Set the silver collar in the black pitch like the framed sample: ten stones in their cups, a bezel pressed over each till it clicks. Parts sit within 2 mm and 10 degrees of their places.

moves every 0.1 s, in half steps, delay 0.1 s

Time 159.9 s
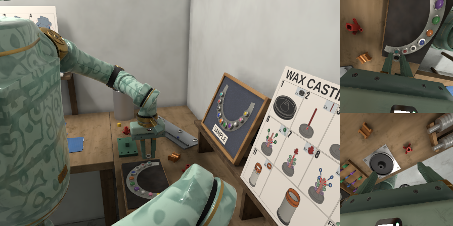C523 R510612309500600499493499400110e449561270 L482630446501600500403500475021e448577510

L453502418
L465510438
L479514462
L488510484
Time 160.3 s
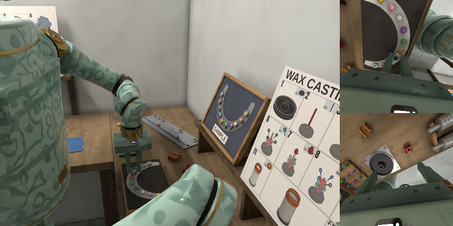C523 R510612309500600499493499400110e449561270 L473631428500600500403500475021e456582499

hold
L500500500
hold
hold
hold
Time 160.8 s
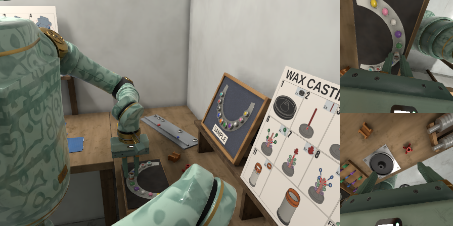C523 R510612309500600500493500400110e449561270 L472632426500600499403500476021e456583497

L500504500
L500508500
L500510500
L497510501
L497506503
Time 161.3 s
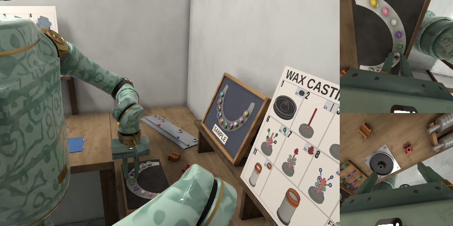C523 R510612309500600499493500400110e449561270 L472634426500600499403500475021e455584497

hold
L497500501
hold
L499500497
hold
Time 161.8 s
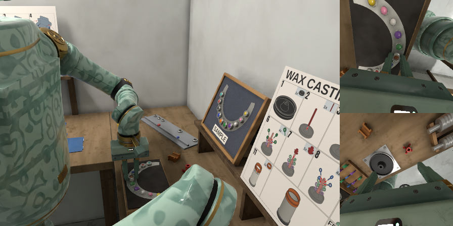C523 R510612309500600500493500400110e449561270 L471635426500600499403500476021e455585497

L503498499
L504498499
L504500501
L503500503
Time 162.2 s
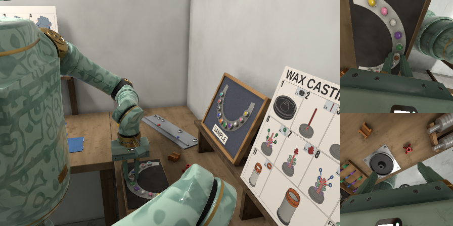C523 R510612309500600499493500400110e449561270 L472635426500600499403500476021e455585496

L501500504
L499500504
L499502502
L500504500
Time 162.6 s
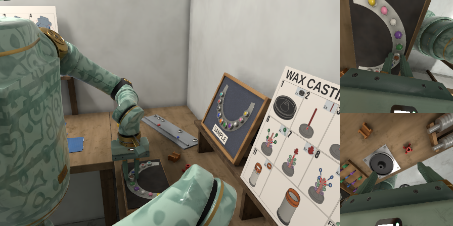C523 R510612309500600500493500400110e449561270 L472635426500600499403500476021e455585497

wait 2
L500504500
L500508500
L500510500
L500514500e488514498
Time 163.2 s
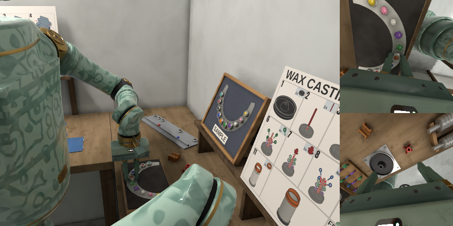C523 R510612309500600499493500400110e449561270 L472635426500600499403500476021e455585497

hold
hold
L499504502
L499496502
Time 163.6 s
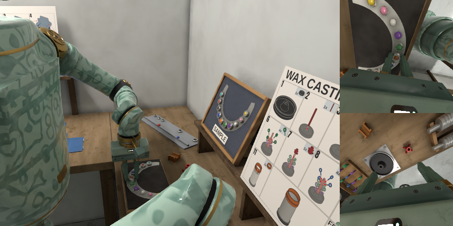C523 R510612309500600499493500400110e449561270 L471635426500600499403500476021e454586496

L499494502
hold
hold
hold
L500494500500502500510
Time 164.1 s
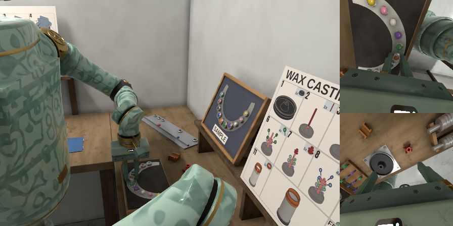C523 R510612309500600500493500400110e449561270 L471635426500600499403500475021e454586497

L500494500500502500506
L499496502500500500500
hold
L498498499
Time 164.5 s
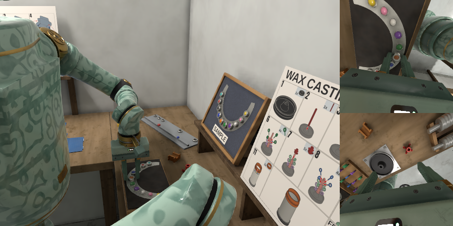C523 R510612309500600499493500400110e449561270 L472635426500600499403500476027e454585497

L498490499
L501482503
L511478525
L522478549500500500504
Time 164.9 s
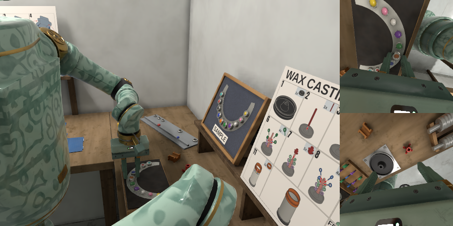C523 R510612309500600500493500400110e449561270 L472633426500600499403500476027e455584497

L530486571
L537494586
L540498591
L541500593
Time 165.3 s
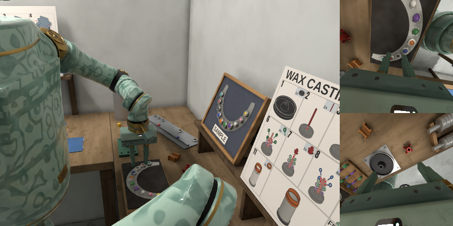C523 R510612309500600500493500400110e449561270 L478630441500600499403500476031e450577508

L541500593e459476541
L539500593
L539500593
L540498591
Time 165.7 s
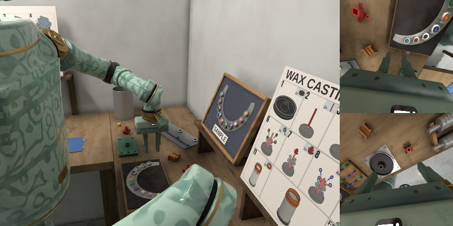C523 R510612309500600500493500400110e449561270 L487630461500600499403500476031e441571517

L542498591
L541498593
L539500593
L540500591
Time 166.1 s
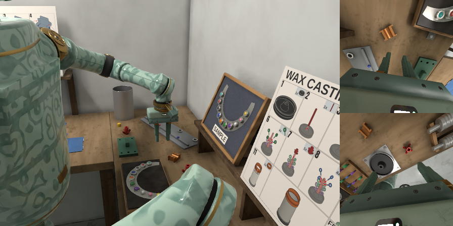C523 R510612309500600500493500400110e449561270 L496630481500600499403499476031e436566522

L542498591
L542498591
L542502591
L539508588
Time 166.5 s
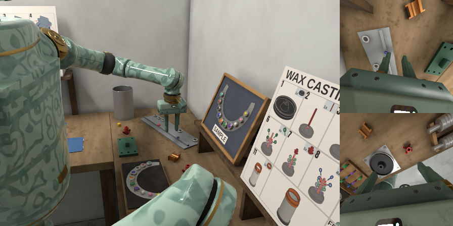C523 R510612309500600500493500400110e449561270 L505630502500600499403499476031e436565523

L537518581
L530528569
L519532544
L510530522
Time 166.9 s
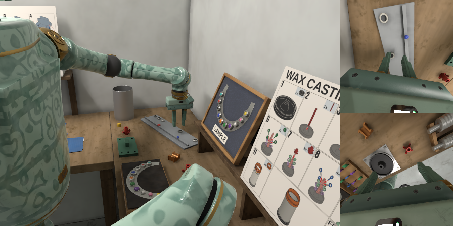C523 R510612309500600499493499400110e449561270 L513634520500600498403499476031e441567519

L504518508
hold
hold
hold
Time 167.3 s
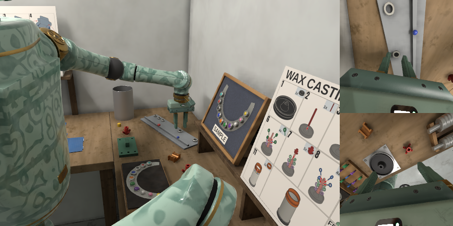C523 R510612309500600499493499400110e449561270 L514638523500600499403500476031e443569517

hold
L500508500
L500516500
L498520499
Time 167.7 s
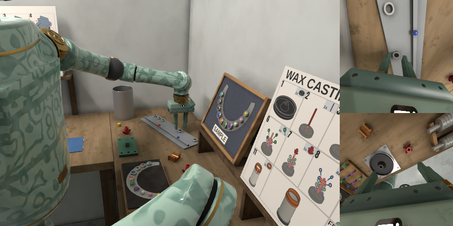C523 R510612309500600499493500400110e449561270 L515639523500600499403500476031e443569517

L498518499
L500510500
L500504500
hold
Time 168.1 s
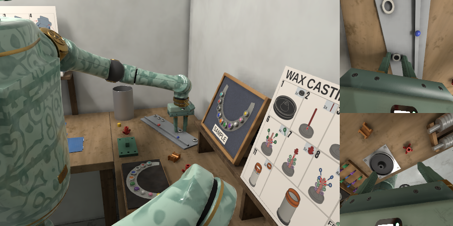C523 R510612309500600499493500400110e449561270 L515642523500600499403500476031e444571516

hold
L498498499500500500469
hold
hold
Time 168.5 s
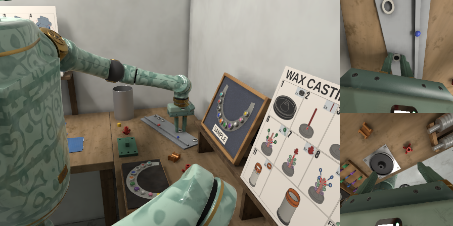C523 R510612309500600499493500400110e449561270 L515642523500600499403500476021e444571516

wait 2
L500494500
L500486500
L500472500
L500462500
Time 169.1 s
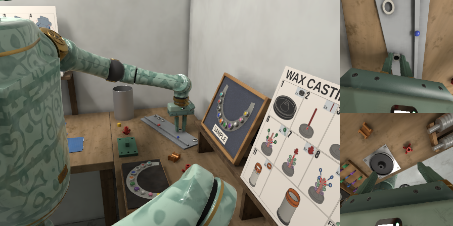C523 R510612309500600499493500400110e449561270 L515641523500600499403500476021e444570516

L498472499
hold
hold
hold
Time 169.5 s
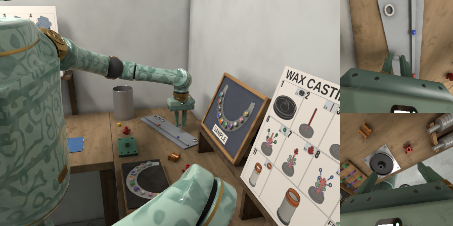C523 R510612309500600499493500400110e449561270 L514636523500600499403500476021e443568518

L494482486
L488466467
L475470441
L464480417
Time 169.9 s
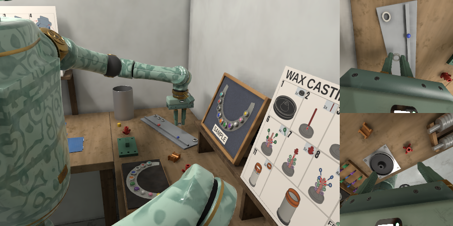C523 R510612309500600499493499400110e449561270 L513631518501600500403501476021e441567520

L459490405
L461498401
L459500399
L459500399
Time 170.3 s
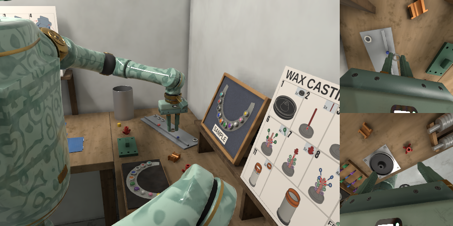C523 R510612309500600499493500400110e449561270 L504630497501600500403501476021e436565522

L459500400
L459500399
L459500399
L459500399
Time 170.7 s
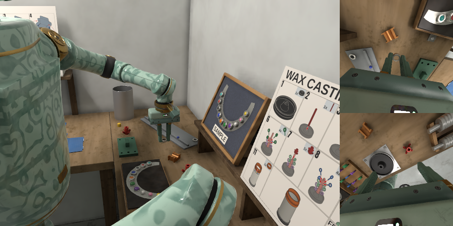C523 R510612309500600499493499400110e449561270 L496630475501600499403500476021e438568521

L459500399
L459500400
L459500400
L459500400
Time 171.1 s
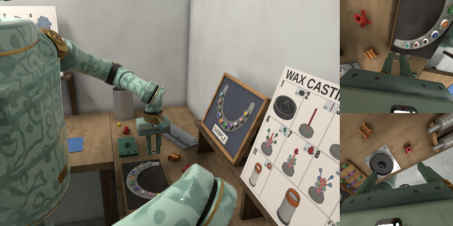C523 R510612309500600499493499400110e449561270 L487630453500600499403500476021e444573514

L461498401
L461498401
L461500405e541530431
L464504415e534528433
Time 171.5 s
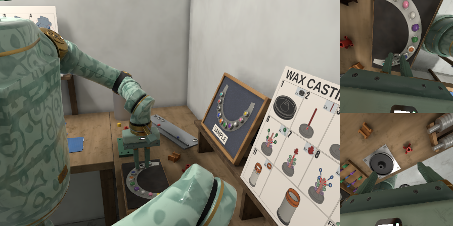C523 R510612309500600499493499400110e449561270 L478630431500600499403500476021e455579502

L474510437e521522448
L483512461e509518467
L491508482
L497504495
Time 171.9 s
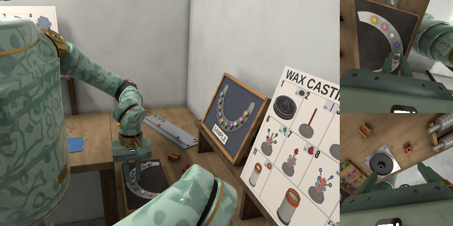C523 R510613309500600499493499400110e449561270 L473632419500600499403500476021e460584491

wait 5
L497500501
hold
hold
L499498502
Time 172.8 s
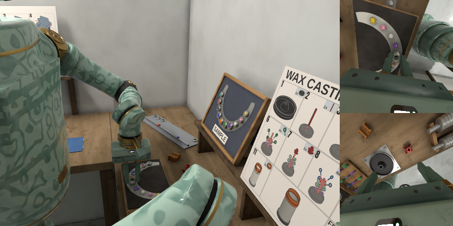C523 R510612309500600499493500400110e449561270 L473632419500600499403500476021e460585490

hold
L500500500
L498504499
L497510501
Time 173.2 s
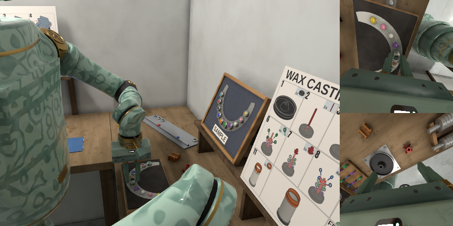C523 R510612309500600499493500400110e449561270 L473632419500600499403500476021e460585490

L497510501
L499508502
L499506502
L499502504
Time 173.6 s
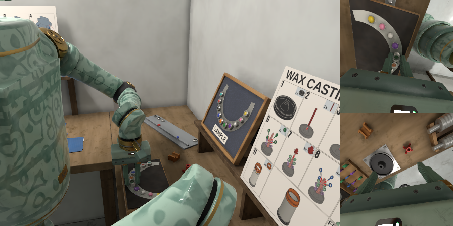C523 R510612309500600500493500400110e449561270 L473634419500600499403500476021e458586491

L497502501
L496504499
L497504497
L499504496
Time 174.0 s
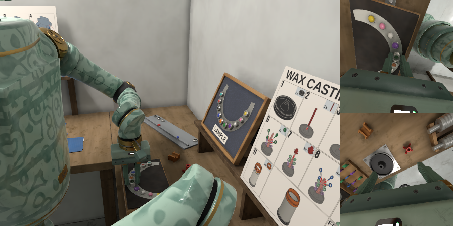C523 R510612309500600499493499400110e449561270 L473634419500600499403500476021e458586491

L501504496
L503504499
L504504501
L503504503
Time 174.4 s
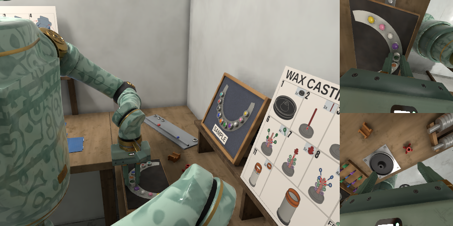C523 R510612309500600499493500400110e449561270 L473634419500600499403500476021e459586490

L501502504
L496500505
L497502503
L499504502
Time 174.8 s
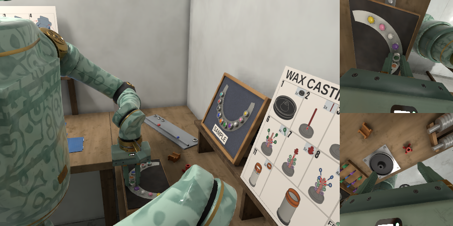C523 R510612309500600500493500400110e449561270 L473635419500600498403500476021e458586491

hold
hold
L499506502
L499508502
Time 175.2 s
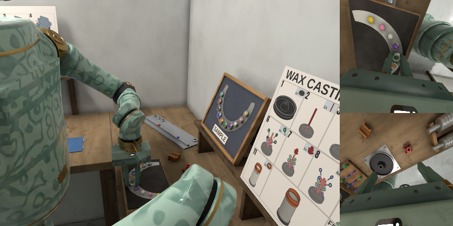C523 R510612309500600500493500400110e449561270 L473635419500600499403500476021e458586491

L499510502
L499514502
hold
hold
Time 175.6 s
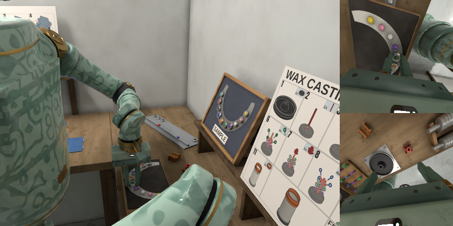C523 R510612309500600500493500400110e449561270 L473635419500600499403500476021e458587490

L499504502
L499496502
L499494502
hold
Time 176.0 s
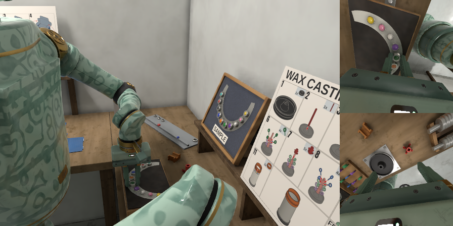C523 R510613309500600500493500400110e449561270 L473635419500600499403500476021e458587490

hold
hold
L499494502500500500510
L499494502500500500506
hold
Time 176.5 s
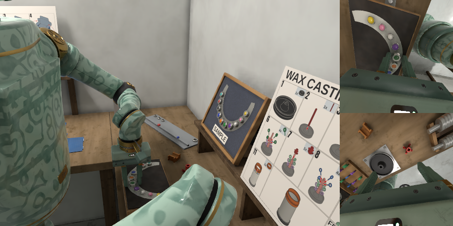C523 R510612309500600500493500400110e449561270 L473635419500600499403500476031e458586490

hold
L500498500
L500490500
L499482504
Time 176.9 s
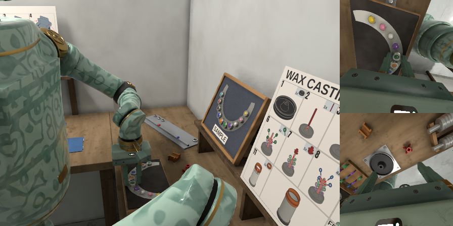C523 R510612309500600499493500400110e449561270 L473634419500600499403500476027e459586491

L502478528
L506478554498500499504
L511486577496500499500e456482570
L514496593496500499500e439480577
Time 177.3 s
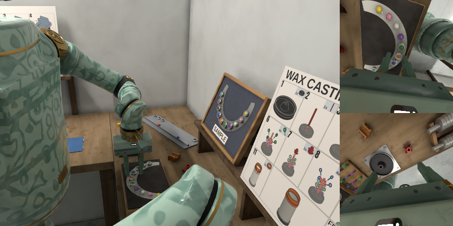C523 R510612309500600500493500400110e449561270 L474630427501600498403500476031e457582497

L519500597496500499500e437472576
L526500597496500499500e440464569
L530500596496500499500e445462558
L535498593496500499500e451462547
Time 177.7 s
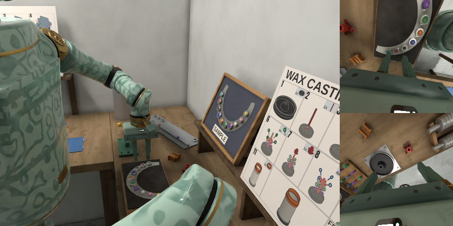C523 R510612309500600500493500400110e449561270 L479630448501600494403500476031e444576513

L542500591496500499500
L548500587496500499500
R500500500 L553500582496500499500
L560498580496500499500
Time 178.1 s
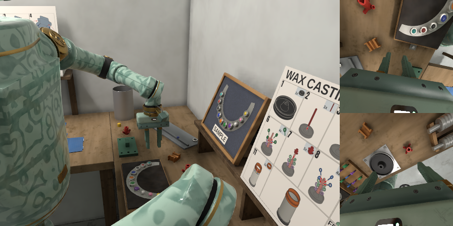C523 R510612309500600500493500400110e449561270 L488630468502600491403500476031e435568522

L563498577496500499500
L567498572494500498500
L573500568
L576500563497500497500
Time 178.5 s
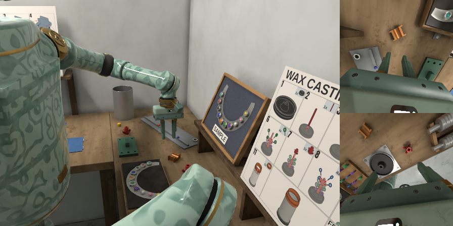C523 R510612309500600499493500400110e449561270 L503630485502599487403499476031e435566522

L579504555497500497500
L582508552497498497500
L578518544
L567528534499500497500
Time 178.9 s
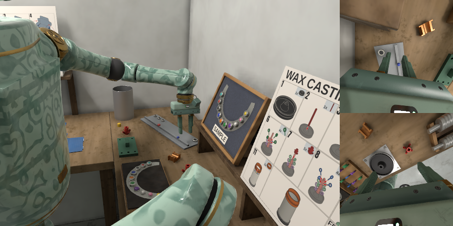C523 R510612309500600499493499400110e449561270 L521631498503599483403499476031e445569516

L544532520
L522530509501500498500
L510518503
hold
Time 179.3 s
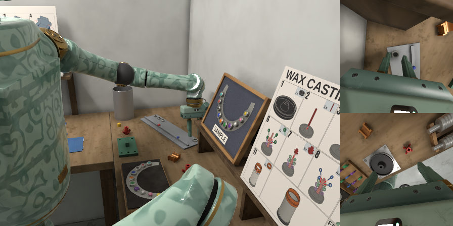C523 R510612309500600499493499400110e450561270 L529638502504598482403499476031e455572507

L501500498
hold
hold
hold
hold
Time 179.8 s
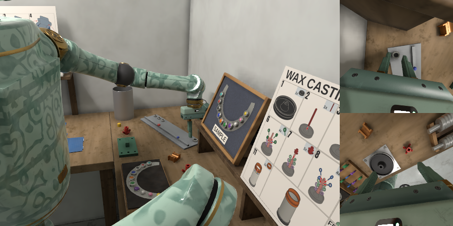C523 R510612309500600499493500400110e449561270 L529638502504598483403500476031e455572507

L501498498
hold
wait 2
L501508498
L502516494
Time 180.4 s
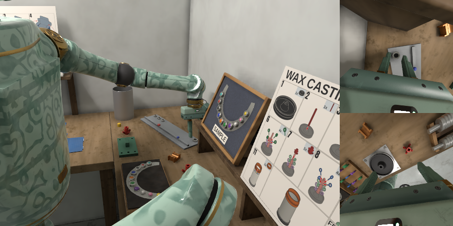C523 R510612309500600499493500400110e449561270 L530638502504598483403500476031e456572506

L502518494
L499516497
L499510497
L501504498
